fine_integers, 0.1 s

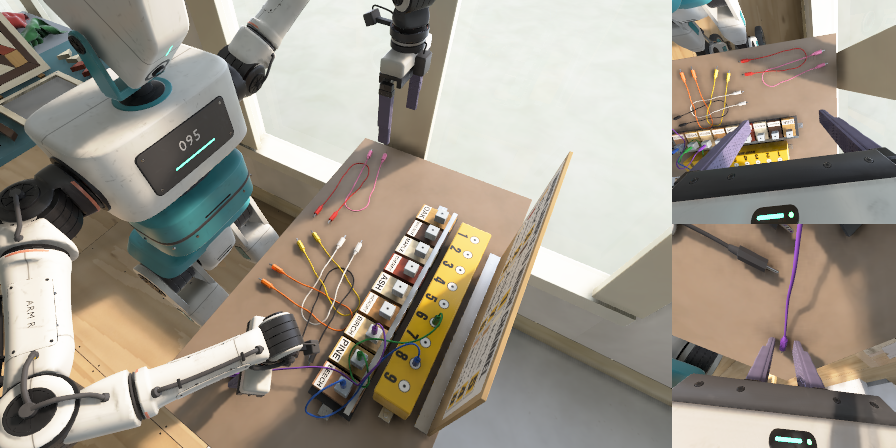R 350 -241 16, -43 -27 -86, 53 -85 0, 34. L 406 345 293, 0 0 -100, 0 100 0, 128. Base. Camera 655 -271 788, -35 49 -80, 84 53 -4
34962,-24114,1645,27839,8001,-7606,3351,40613,34477,29316,15,31414,9,12800,0,0,0

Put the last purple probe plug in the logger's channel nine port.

34957,-24121,1663,27860,7983,-7570,0,40602,34475,29319,14,31413,6,12800,-1,1,0
